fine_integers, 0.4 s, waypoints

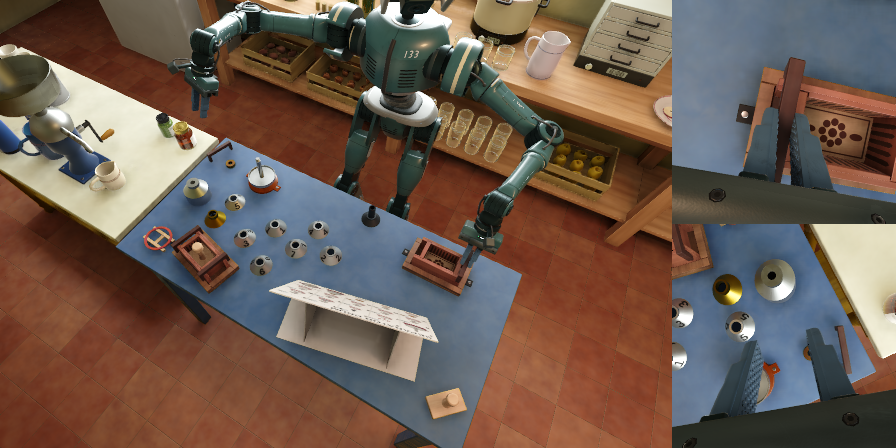R 540 -465 319, 39 -11 -91, -29 -96 -1, 37. L 515 469 115, 44 0 -90, -2 -100 0, 12. Base. Camera 1164 370 1152, -47 -26 -85, -48 88 0
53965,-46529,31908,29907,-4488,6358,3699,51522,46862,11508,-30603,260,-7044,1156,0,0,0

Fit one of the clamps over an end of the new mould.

53998,-46488,31902,29903,-4485,6350,3699,51148,46975,11104,-30620,285,-6698,0,-1,0,1
